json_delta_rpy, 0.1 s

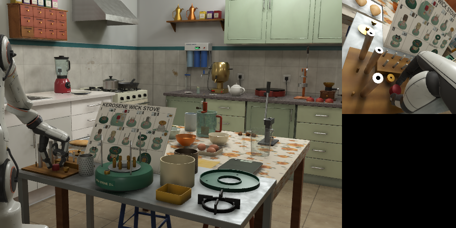R 586 34 38, 1 1 -100, 60 -80 0, 11, tips 21 43 176, 22 90 178, 9 62 94, -14 58 84, -30 58 76. Base. Camera -844 -562 483, 99 8 -15, 8 -100 1

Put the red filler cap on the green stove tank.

{"arm": {"position": {"x": -1.3, "y": -0.8, "z": 13.5}, "grip": 0.00, "middle": {"middle_x": 0.0, "middle_y": 0.6, "middle_z": -1.3}, "little": {"little_x": -0.3, "little_y": 0.8, "little_z": -2.0}}}
